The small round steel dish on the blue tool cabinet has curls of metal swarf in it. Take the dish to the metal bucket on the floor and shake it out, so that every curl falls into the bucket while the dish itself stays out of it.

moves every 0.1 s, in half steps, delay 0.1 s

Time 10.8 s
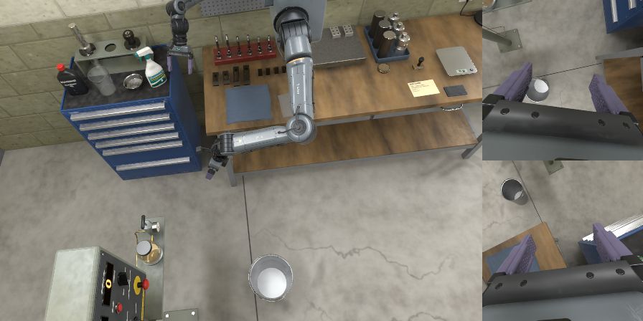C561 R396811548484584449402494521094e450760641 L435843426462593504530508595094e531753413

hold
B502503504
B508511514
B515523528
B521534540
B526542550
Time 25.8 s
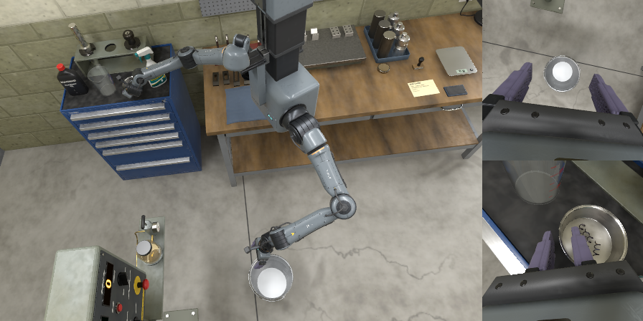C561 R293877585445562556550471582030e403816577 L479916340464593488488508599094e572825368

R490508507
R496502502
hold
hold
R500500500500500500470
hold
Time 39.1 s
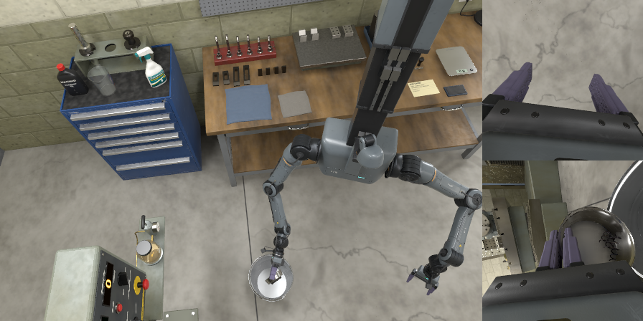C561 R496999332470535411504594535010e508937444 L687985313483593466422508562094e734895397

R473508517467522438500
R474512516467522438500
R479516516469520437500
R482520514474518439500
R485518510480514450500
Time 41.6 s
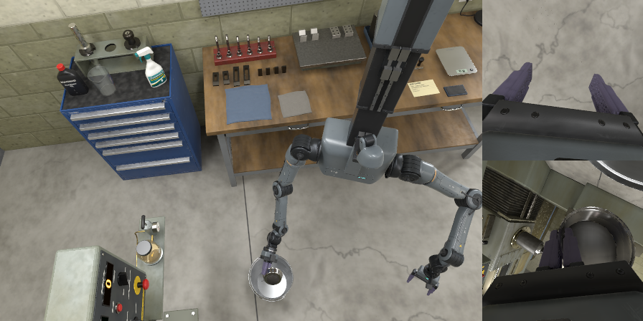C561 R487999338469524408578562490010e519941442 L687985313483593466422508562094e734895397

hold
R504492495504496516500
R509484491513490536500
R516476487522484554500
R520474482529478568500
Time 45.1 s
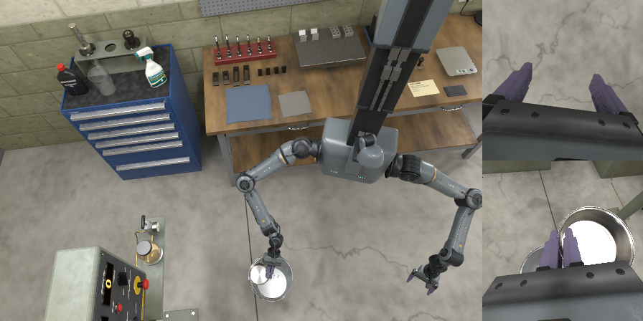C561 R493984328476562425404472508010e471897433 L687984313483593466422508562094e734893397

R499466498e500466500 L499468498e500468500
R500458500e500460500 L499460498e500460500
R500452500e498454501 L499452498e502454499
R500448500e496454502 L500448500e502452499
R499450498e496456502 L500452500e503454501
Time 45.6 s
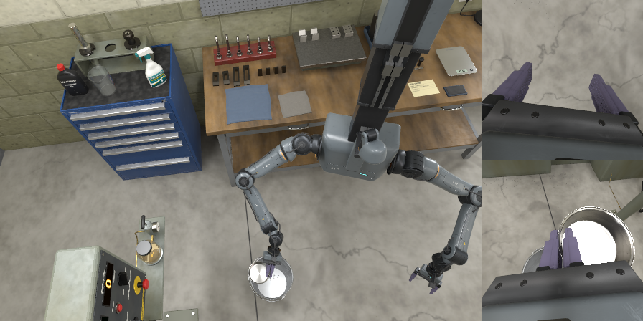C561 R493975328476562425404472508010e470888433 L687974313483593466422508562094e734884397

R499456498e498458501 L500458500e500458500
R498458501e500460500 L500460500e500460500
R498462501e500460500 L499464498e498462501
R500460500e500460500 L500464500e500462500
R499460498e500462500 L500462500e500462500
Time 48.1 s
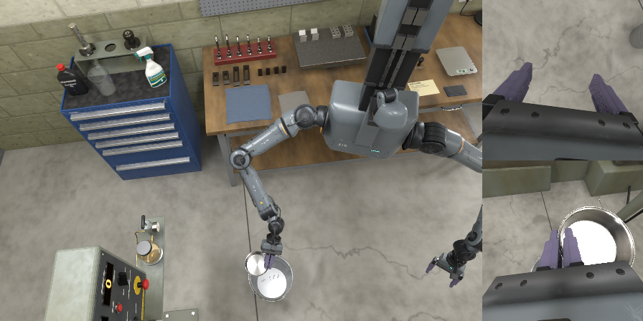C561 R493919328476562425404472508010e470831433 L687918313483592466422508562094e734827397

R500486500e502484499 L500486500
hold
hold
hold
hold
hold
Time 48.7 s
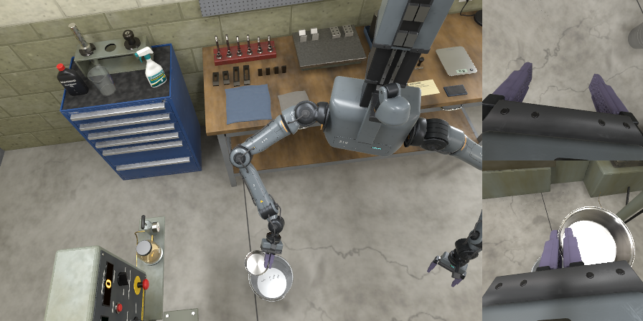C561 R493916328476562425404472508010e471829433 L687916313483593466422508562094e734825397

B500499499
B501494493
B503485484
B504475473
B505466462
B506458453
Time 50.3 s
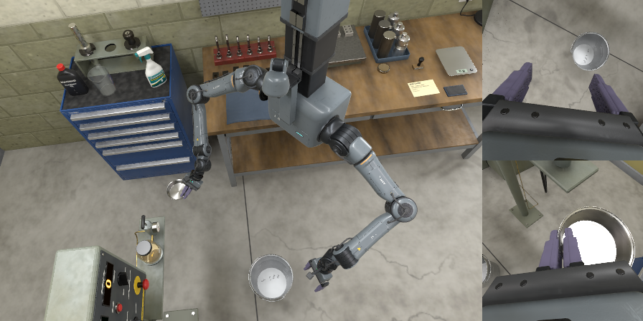C561 R379916429440562448422472556010e415829531 L537916315468593480466508594094e621825363

B506452447
B506460455
B505468464
B504477474
B502487485
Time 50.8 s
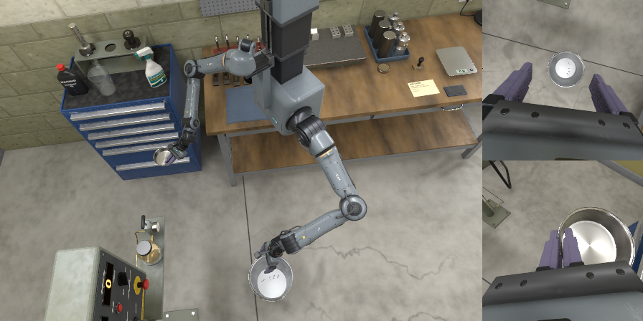C561 R355916478432562461434472570010e410829570 L487916336464593487484508598094e579825366

L503498496
hold
hold
hold
hold
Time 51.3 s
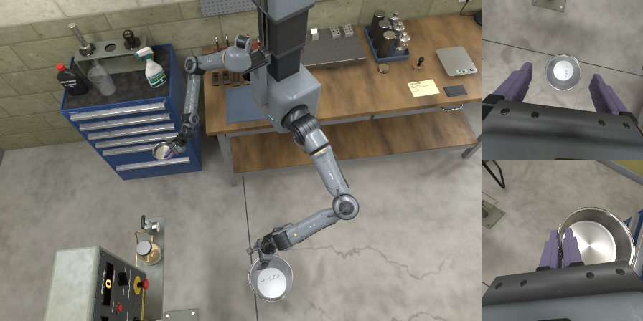C561 R353916484431562463436472572010e410829576 L482916338464593488487508599094e574825367

hold
hold
R481480508501506502500
R461458516501514502500
R443440526500520500500
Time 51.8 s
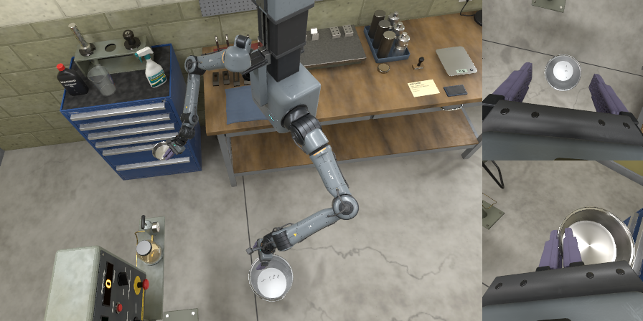C561 R352915485430561464438472573010e410829576 L482916339464593488487508599094e574825367

R434432533500524500500
R430428539501526502500
R432428543501526502500
R433430549500526500500
R434432555502526499500
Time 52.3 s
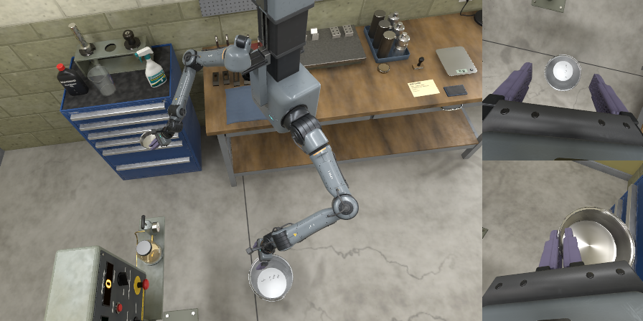C561 R334897494424561480456472585010e408822579 L482916339464593488487508599094e574825367

R434434560503528501500
R436438563501528502500
R441442568501528502500
R444444573502528499500
R447448578502528499500
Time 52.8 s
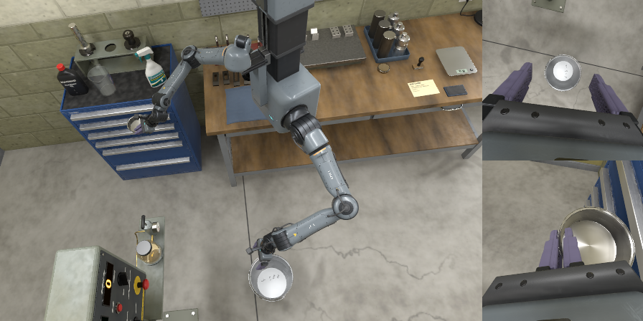C561 R317880511421562501480472594010e407818581 L482916339464592488487508599094e574825367

R448452582501528502500
R451456587503528501500
R455460590502528499500
R459466592500528500500
R463470597503528501500
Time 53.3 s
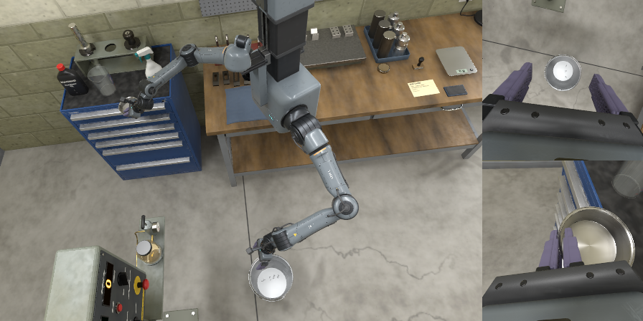C561 R303867535425562522505472596010e405814580 L482916339464593488487508599094e574825367

R469476600503528501500
R472482601501526502500
R476490604502526499500
R479498606502526499500
R485508603501526502500
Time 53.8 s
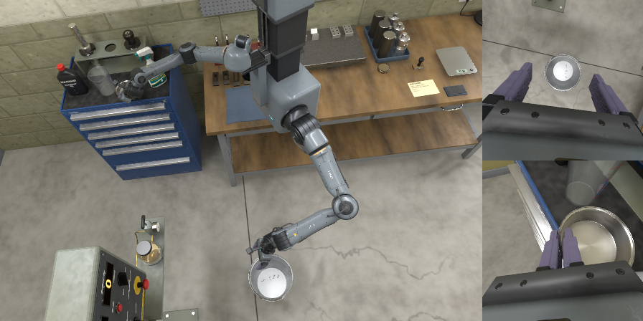C561 R294862563433562541530472591010e405811580 L482916339464593488487508599094e574825367

R489522599501524502500
R494540582502520499500
R497552563502516499500
R498550535502510499500
R500542513
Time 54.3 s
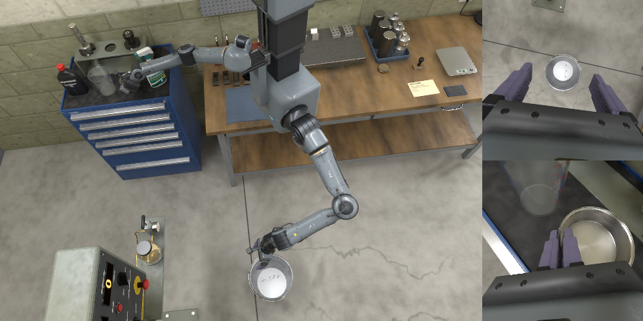C561 R291871587443562554548472583010e404813578 L482916339464593488487508599094e574825367

R499532503
R500524500
R499512498
hold
hold
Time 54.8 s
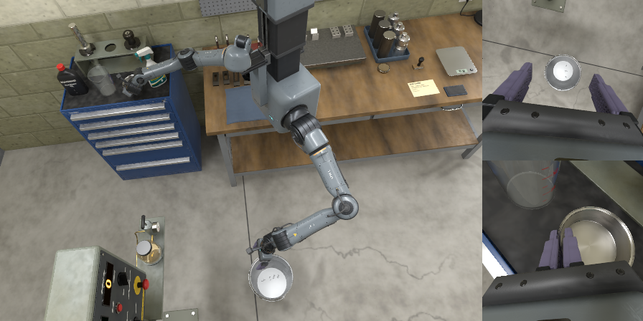C561 R291879589444562555549472582010e403816574 L482916339464593488487508599094e574825367

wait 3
R502500499
R501500497
hold
hold
R501500497500502500518
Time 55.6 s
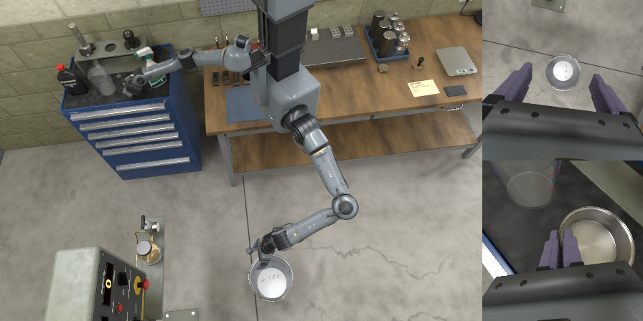C561 R291879589444562555549472582010e403816574 L482916339464593488487508599094e574825367

hold
hold
hold
hold
R499500503
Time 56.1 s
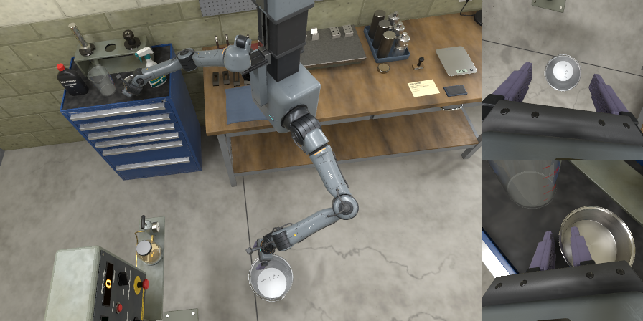C561 R291879589444562555550472582028e403816574 L482916339464593488487508599094e574825367

hold
hold
hold
R512488489500498500540
R525472475500498500540
R538458464500500500540
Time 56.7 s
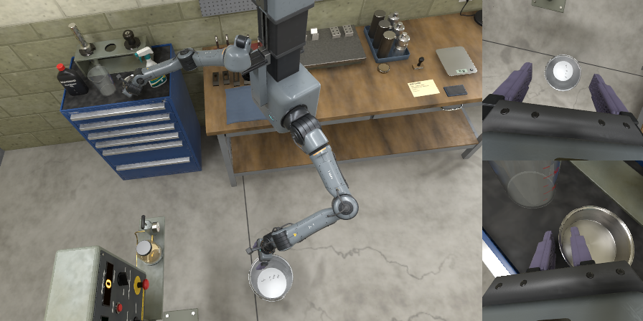C561 R292878588444562555550472582028e404816576 L481916339464592488487508599094e574825367

R544446451499500498540
R543436445500500500540
R539436445500500500540e498490501
R528448455499500498540
R516462466500500500529
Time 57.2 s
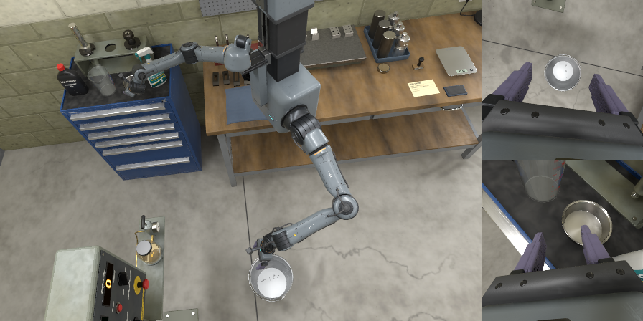C561 R303863575443562555549472583065e406813583 L482916339464593488487508599094e574825367

R508482482
hold
hold
R500498500
hold
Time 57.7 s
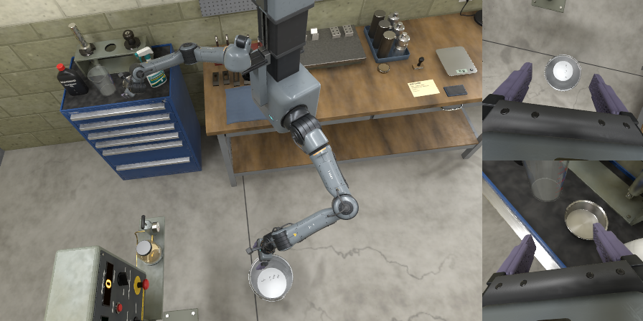C561 R306858570443562555549472583094e405813581 L482916339464593488487508599094e574825367

hold
hold
hold
hold
hold
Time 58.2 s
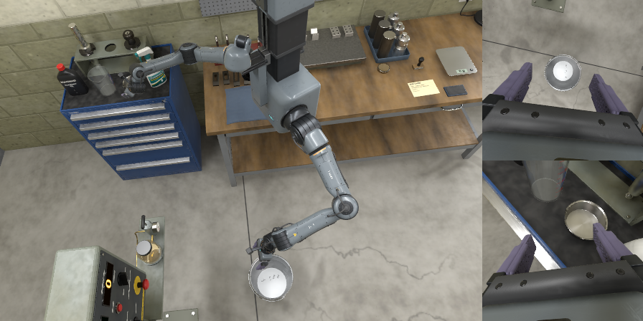C561 R306858570443562555549472583094e405813581 L482916339464593488487508599094e574825367

hold
hold
hold
hold
hold
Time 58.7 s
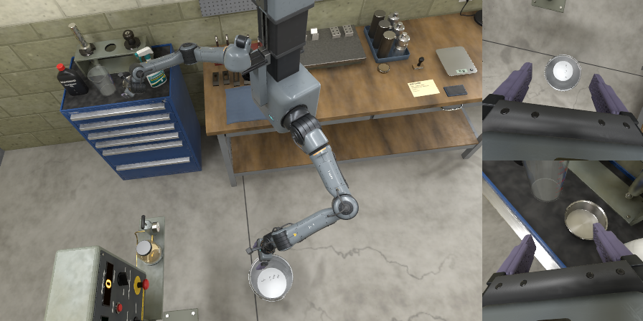C561 R306858570443562555549472583094e405813581 L482916339464593488487508599094e574825367

done
